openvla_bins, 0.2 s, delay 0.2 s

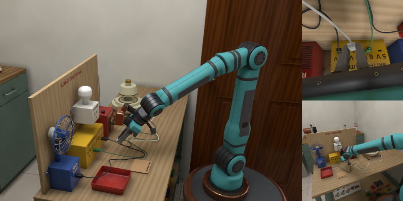R -138 174 1349, -65 69 32, 6 46 -89, 15. Camera 792, 3 -91 -40

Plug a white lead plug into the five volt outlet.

116 140 107 124 138 142 0
